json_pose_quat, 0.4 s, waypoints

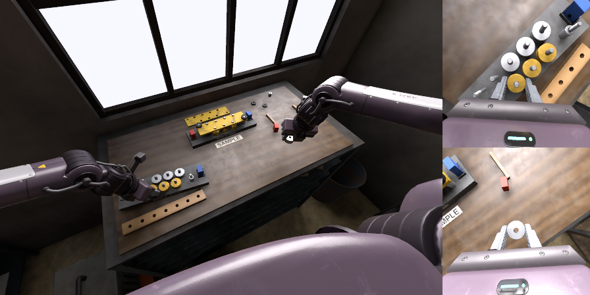R 487 -445 112, 31 -15 -94, -42 -91 0, 37. L 472 126 50, 22 -26 -94, -77 -64 0, 38. Base. Camera 128 -26 659, 58 -20 -79, -32 -95 0
{"right": {"position": [0.487, -0.445, 0.112], "rotation": [0.039, 0.961, -0.214, 0.168], "gripper": 0.037}, "left": {"position": [0.472, 0.126, 0.050], "rotation": [0.074, 0.892, -0.417, 0.157], "gripper": 0.038}, "base": [0.000, 0.000, 0.000]}

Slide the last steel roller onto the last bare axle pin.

{"right": {"position": [0.487, -0.445, 0.113], "rotation": [0.039, 0.961, -0.214, 0.169], "gripper": 0.000}, "left": {"position": [0.473, 0.126, 0.051], "rotation": [0.073, 0.892, -0.417, 0.157], "gripper": 0.053}}
